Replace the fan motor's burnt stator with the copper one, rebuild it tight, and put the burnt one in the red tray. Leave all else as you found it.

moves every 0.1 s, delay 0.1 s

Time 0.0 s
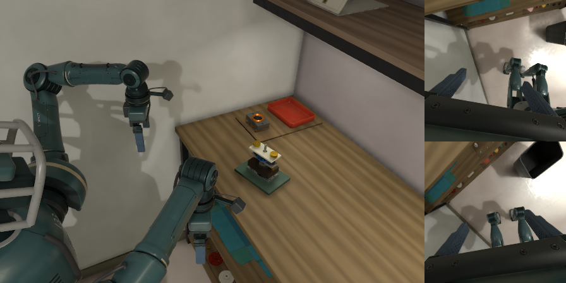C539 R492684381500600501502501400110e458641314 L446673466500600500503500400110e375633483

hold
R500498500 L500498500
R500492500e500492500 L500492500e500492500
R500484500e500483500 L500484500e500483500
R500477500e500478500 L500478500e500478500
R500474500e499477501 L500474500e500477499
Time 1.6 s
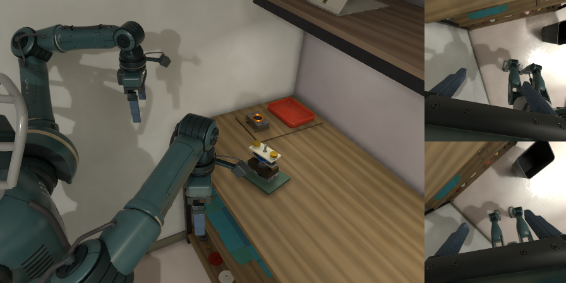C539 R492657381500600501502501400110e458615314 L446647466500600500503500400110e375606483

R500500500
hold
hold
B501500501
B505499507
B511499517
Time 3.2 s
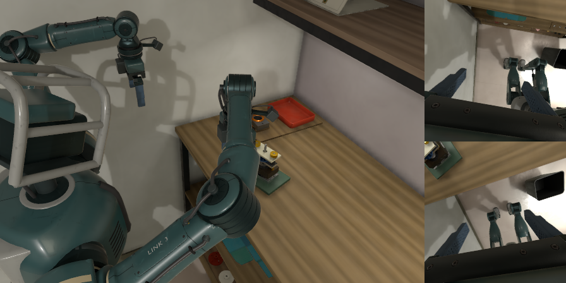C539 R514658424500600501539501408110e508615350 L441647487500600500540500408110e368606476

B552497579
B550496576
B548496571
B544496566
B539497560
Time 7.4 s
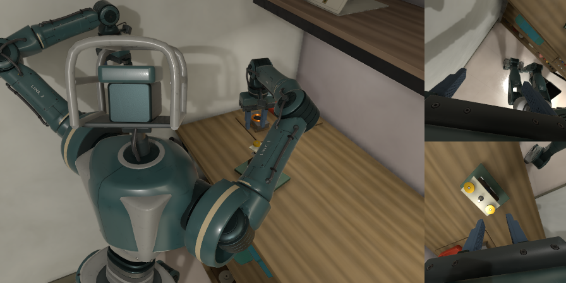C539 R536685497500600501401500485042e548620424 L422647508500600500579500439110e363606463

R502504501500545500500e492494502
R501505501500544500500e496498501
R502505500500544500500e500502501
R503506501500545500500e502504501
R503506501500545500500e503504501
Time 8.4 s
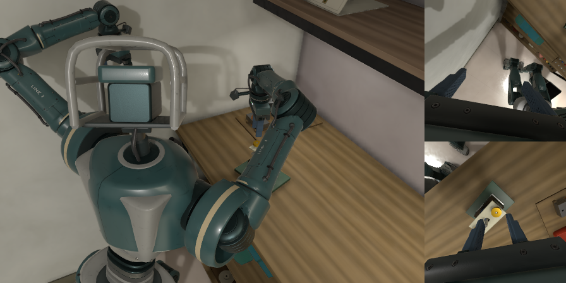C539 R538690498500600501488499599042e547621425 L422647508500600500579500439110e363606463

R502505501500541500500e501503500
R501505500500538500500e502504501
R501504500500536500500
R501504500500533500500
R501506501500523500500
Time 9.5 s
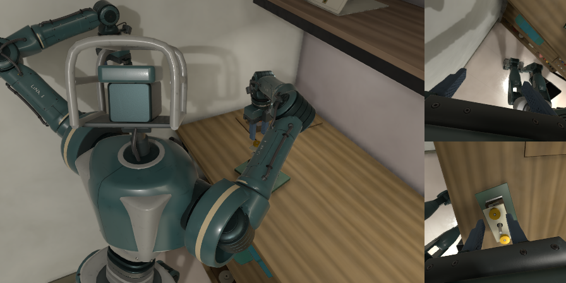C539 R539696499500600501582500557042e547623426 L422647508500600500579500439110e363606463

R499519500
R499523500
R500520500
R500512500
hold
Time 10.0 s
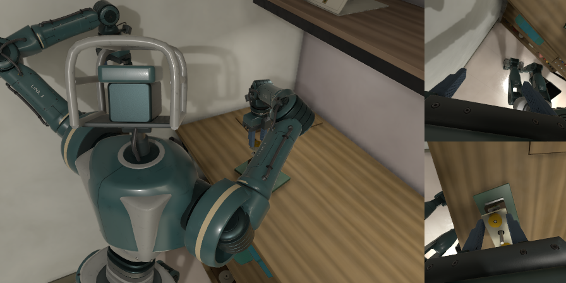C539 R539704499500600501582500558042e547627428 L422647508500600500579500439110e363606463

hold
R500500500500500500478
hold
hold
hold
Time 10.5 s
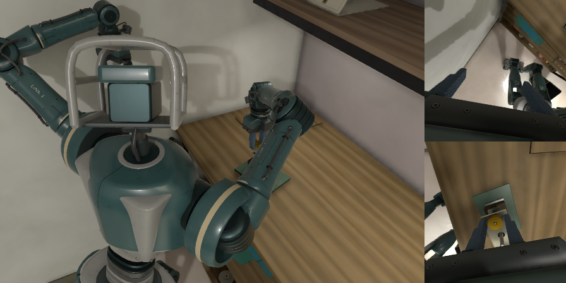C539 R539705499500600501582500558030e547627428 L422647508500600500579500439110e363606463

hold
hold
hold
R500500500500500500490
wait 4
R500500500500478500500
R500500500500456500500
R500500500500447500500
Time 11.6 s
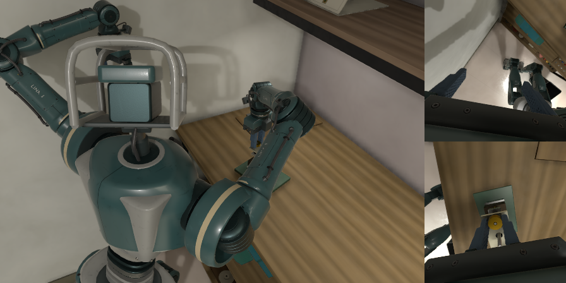C539 R539705499500600501567499574026e548628428 L422647508500600500579500439110e363606463

R500500500500447500500
R500500500500447500500
R500500500500446500500
R500500501500446500500
R500500501500447500500
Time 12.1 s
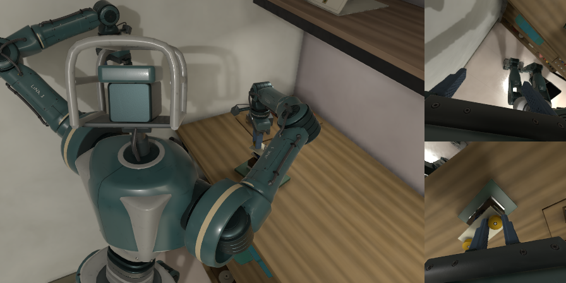C539 R539705499500600501474499597026e552632427 L422647508500600500579500439110e363606463

R500500501499447500500
R500500501499447500500
R500500501500447500500e501503500
R500500501500446500500
R500500501500446500500
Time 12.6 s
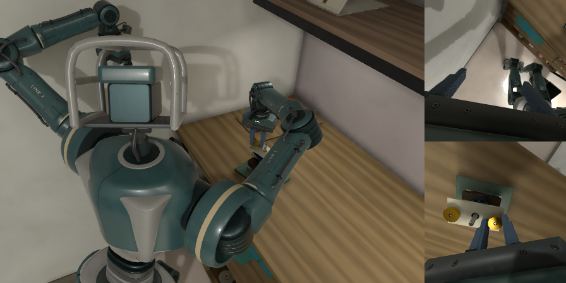C539 R539705499500600501405499531026e554636426 L422647508500600500579500439110e363606463

R500500501500447500500
R500500501500447499500
R500500501500446499500
R500500501500446500500
R499500501500447500500
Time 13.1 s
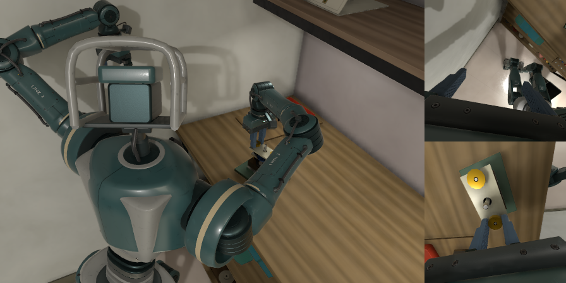C539 R539705499500600501417500444026e556639426 L422647508500600500579500439110e364606463

R499500501500447500500
R499500501500447500500
R499500501500446500500
R499500501500446500500e500501500
R499500501500447500500
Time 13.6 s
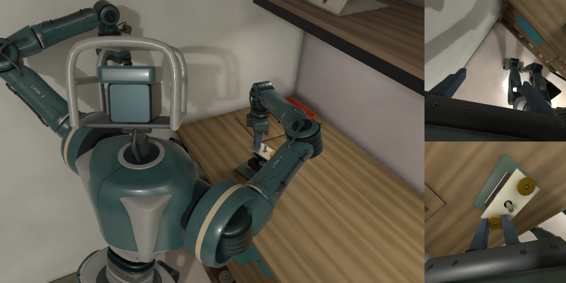C539 R539705499500600501512501401026e557642426 L422647508500600500579500439110e364606463

R499500501500447500500
R499500501500446500500
R499500501500446500500
R499500501500447500500
R499500500500450500510
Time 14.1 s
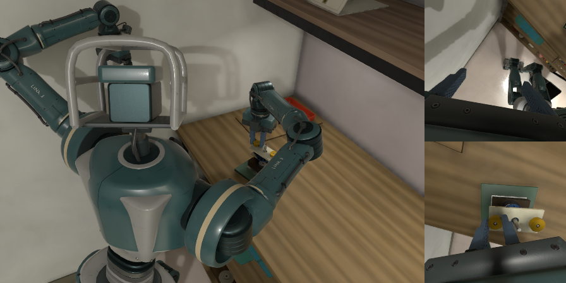C539 R539705499500600501590501456026e557644426 L422647508500600500579500439110e363606463

R499500500500469500508
R500500500500489499500
hold
R500500500500504500500
R500500500500523501500
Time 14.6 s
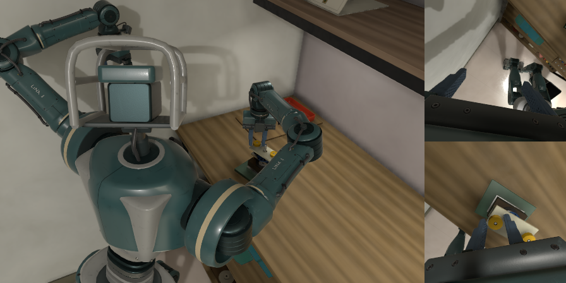C539 R539705499500600501600500492034e558645426 L422647508500600500579500439110e363606463

R500500500500543500500
R500500500500553500500e498493500
R500500500500555500500
R500499500500556500500
R500500500501556500500
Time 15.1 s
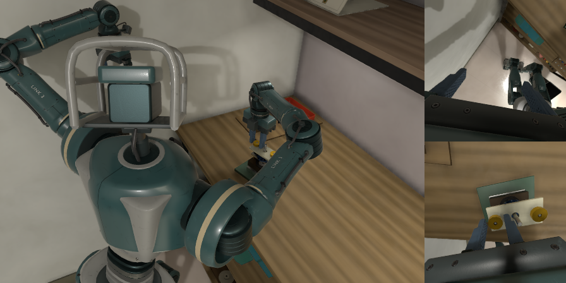C539 R539705499500600501560500420034e557643426 L422647508500600500579500439110e363606463

R500500500501555500500
R500500500500555500500
R500500500500556500500
R500500500500556500500e498493499
R500500500500555500500
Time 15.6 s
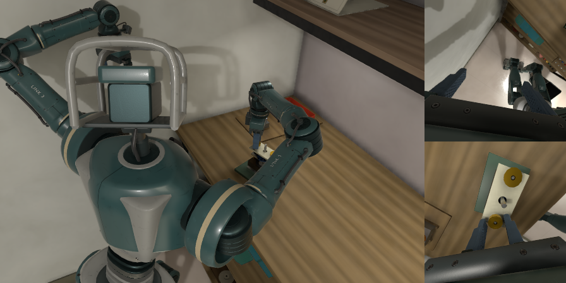C539 R539705499500600501462501408034e556641426 L422647508500600500579500439110e364606463

R500500500501555500500
R500500500501555500500
R500500500500556500500
R500500500500556500500e496493501
R500500500500555500500
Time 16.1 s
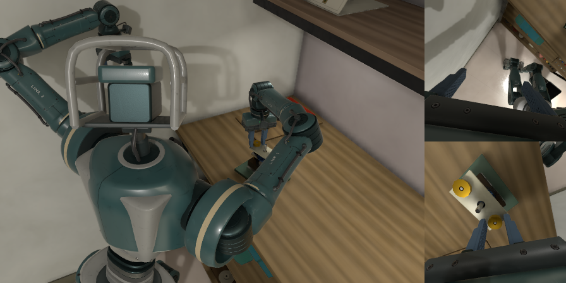C539 R539705499500600501401500486034e555638426 L422647508500600500579500439110e363606463

R500500500500555500500
R500500500501555500500
R500499500501555500500
R501500500500556500500e495492501
R500500500500556500500
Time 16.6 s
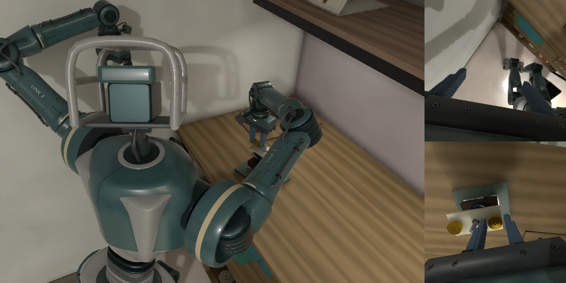C539 R539705499500600501437499578034e554635426 L422647508500600500579500439110e363606463

R500500500500555500500
R499500500500555500500
R500500500500555500500
R500499500501555500500e493490501
R500500500501555500500
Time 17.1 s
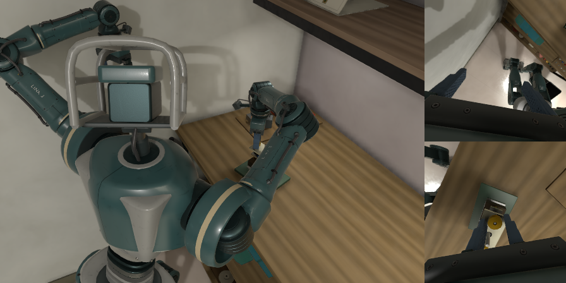C539 R539705499500600501535499594034e551631427 L422647508500600500579500439110e363606463

R500500500500555500500
R500500500500552501500
R500500500500533500500
R500500500
R500500500
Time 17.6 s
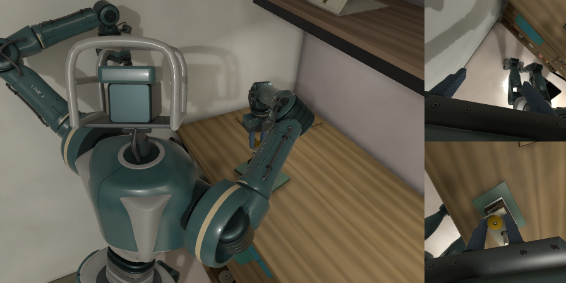C539 R539705499500600501592499540034e547627428 L422647508500600500579500439110e364606463

hold
R500500500500500500486
R500500500
hold
hold
R500500500500496500500
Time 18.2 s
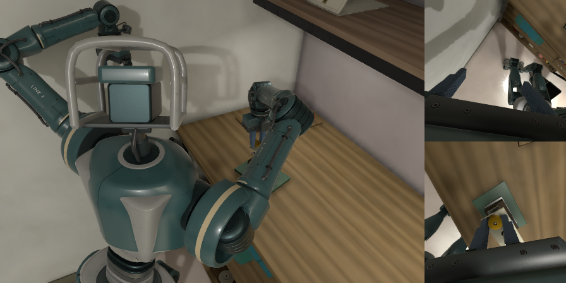C539 R539705499500600501592499539025e547627428 L422647508500600500579500439110e364606463

R500500500500477500492
R500500500500456500500
R500500500500447500500
R500500500500445500500
R500500500500445500500
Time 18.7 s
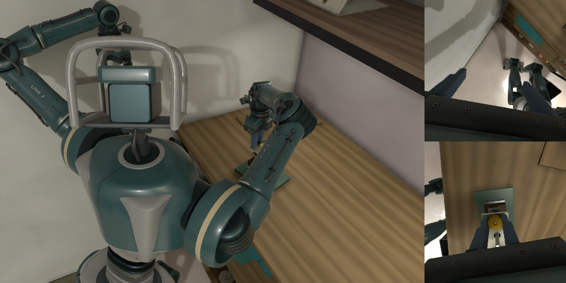C539 R539705499500600501566499575025e549629427 L422647508500600500579500439110e363606463

R500500500499445500500
R500500500499444500500e503506500
R500500500499444500500
R500500501500445500500
R500500501500445500500
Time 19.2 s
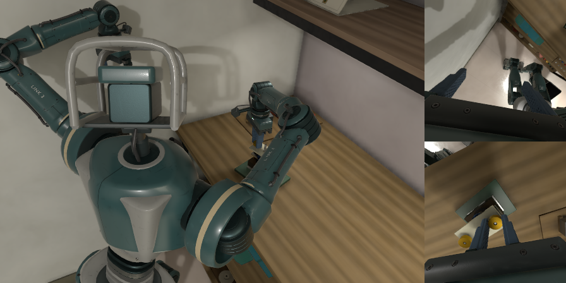C539 R539705499500600501460499592025e553633426 L422647508500600500579500439110e364606463

R500500501500445500500
R500500501500445499500
R500500501500444499500
R500500501500444500500
R500500501500445500500e501504501
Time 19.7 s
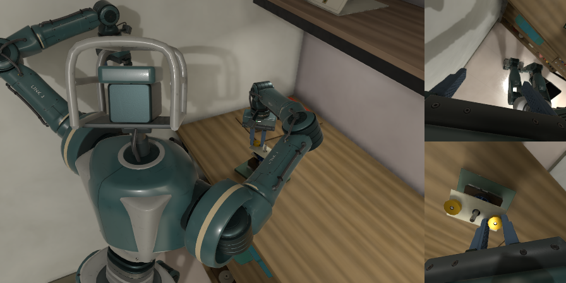C539 R539705499500600501401499513025e555637426 L422647508500600500579500439110e364606463

R500500501500445500500
R500500501500444500500
R499500501500444500500
R499500501500445500500
R499500501500445500500
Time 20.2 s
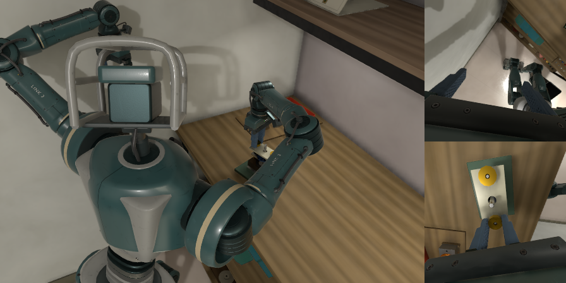C539 R539705499500600501439500421025e556640426 L422647508500600500579500439110e363606463

R499500501500445500500
R499500501500444500500
R499500501500444500500e499501502
R499500501500444500500
R499500501500445500500
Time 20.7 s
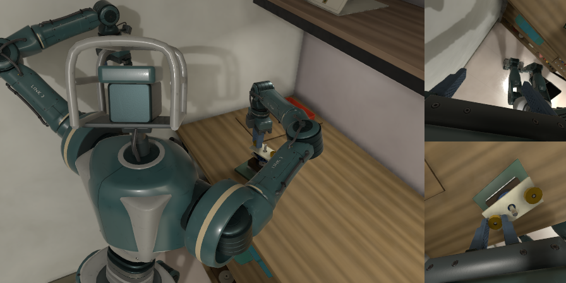C539 R540705499500600501536501407025e557643426 L422647508500600500579500439110e363606463

R499500500500445500500
R499500500500444500500
R499500500500448499510
R499500500500468499508
R500500500500488500500
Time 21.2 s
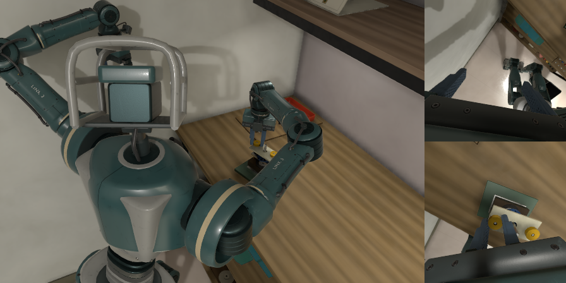C539 R539705499500600501598500482030e558645426 L422647508500600500579500439110e363606463

hold
R500500500500504500500
R500500500500524500500
R500500500500544500500
R500500500500553500500
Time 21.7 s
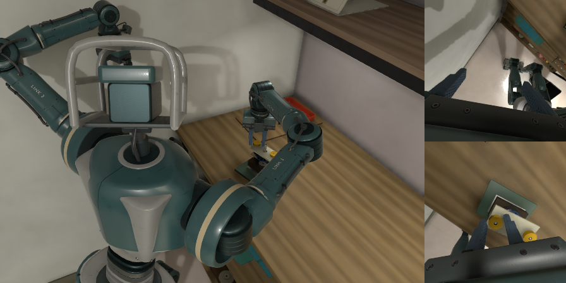C539 R539705499500600501598500478033e558645426 L422647508500600500579500439110e363606463

R500500500500555500500e498493500
R500500500500556500500
R500500500500556500500
R500500500501555500500
R501500500501555500500
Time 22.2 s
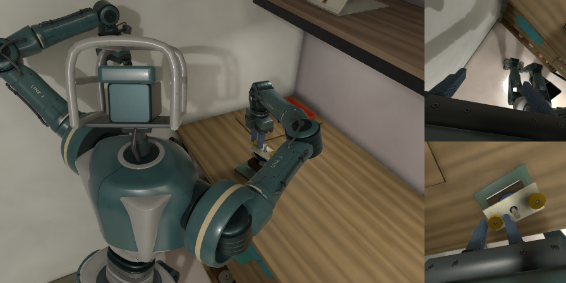C539 R539705499500600501542501409033e557642426 L422647508500600500579500439110e363606463

R500500500500555500500
R500500500500555501500
R500500500500556500500e497492500
R501500500500556500500
R500500500500555500500
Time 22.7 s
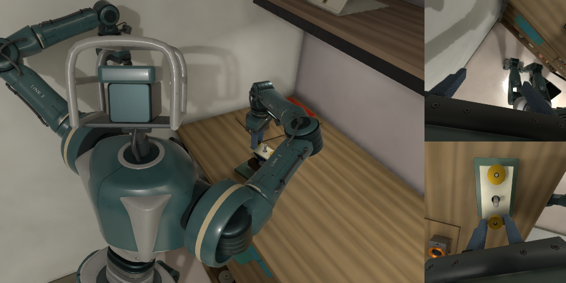C539 R539705499500600501435500424033e556640426 L422647508500600500579500439110e363606463

R500500500500555500500
R500500500501555500500
R499500500501555500500
R500500500500556500500
R500500500500556500500e494491502
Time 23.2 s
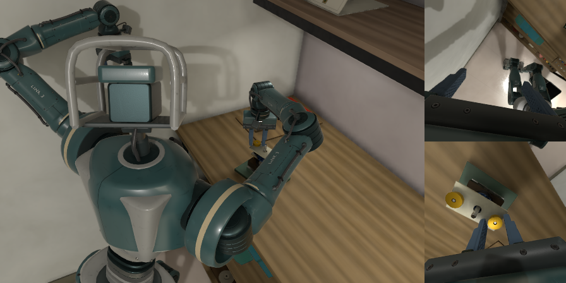C539 R539705499500600501401500517033e555637426 L422647508500600500579500439110e363606463

R500500500500555500500
R500499500500555500500
R500500500500555500500
R500500500500555500500
R500500500500555500500
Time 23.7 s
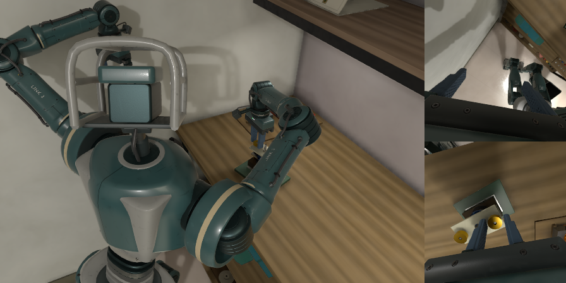C539 R539705499500600501464499593033e552633426 L422647508500600500579500439110e364606463

R500499500500556500500
R500500500500556500500
R500500500500555500500e492490502
R500500500501555500500
R500500500500552500500
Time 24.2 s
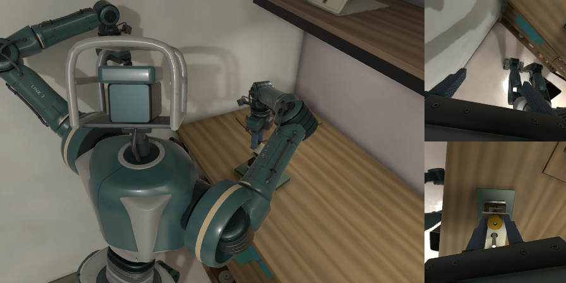C539 R539705499500600501562499578033e549629427 L422647508500600500579500439110e363606463

R500500500500532500500
R500500500500511500500
R500500500500502500500
hold
hold
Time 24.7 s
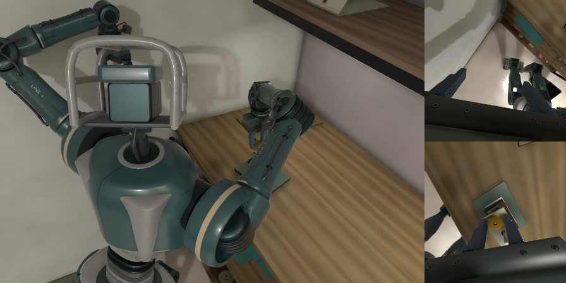C539 R539705499500600501592499539033e547627428 L422647508500600500579500439110e363606463

R500500500500500500487
hold
hold
hold
R500500500500496500500
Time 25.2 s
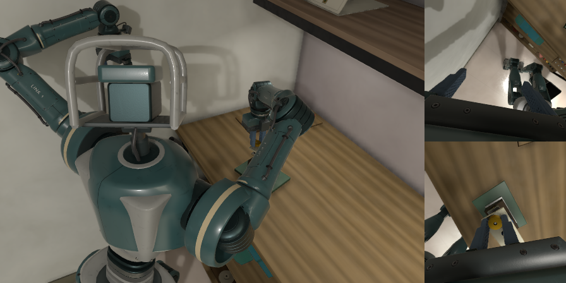C539 R539705499500600501592500539025e547627428 L422647508500600500579500439110e363606463

R500500500500476500493
R500500500500456500504
R500500500500447500500
R500500500500445500500
R500500500500444500500
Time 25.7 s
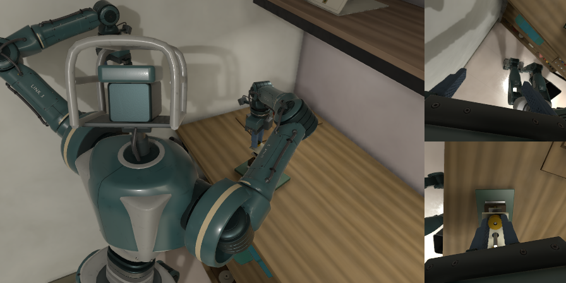C539 R539705499500600501550499586024e550629427 L422647508500600500579500439110e363606463

R501500500500444500500
R501500500500445500500
R501500501499445500500
R500500501499445500500
R500500501500445500500
